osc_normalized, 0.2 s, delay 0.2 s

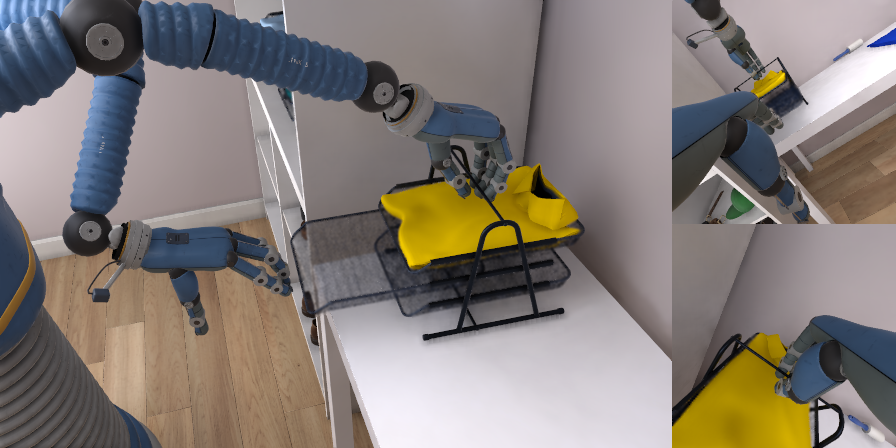R 1045 -173 244, 21 -1 -98, 98 5 21, 1, tips 27 61 198, 37 90 200, 7 86 200, -22 89 194. L 576 -179 71, 37 -2 -93, -93 5 -37, 154, tips 27 17 196, 37 -167 198, 7 -168 200, -22 -169 194. Camera 569 -1142 920, 17 80 -58, 97 -25 -6

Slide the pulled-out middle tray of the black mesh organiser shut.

[0.000, 0.000, 0.000, 0.000, 0.000, 0.000, 1.00, 0.014, 0.122, -0.048, -0.006, -0.070, -0.026, 0.000, -0.035, -0.017, -0.001, 0.002, -0.009, 0.247, -0.022, 0.002, 0.000, 0.000, 0.000, -1.00, 0.000, 0.000, 0.000, 0.000, 0.000, 0.000, 0.000, 0.000, 0.000, 0.000, 0.000, 0.000]
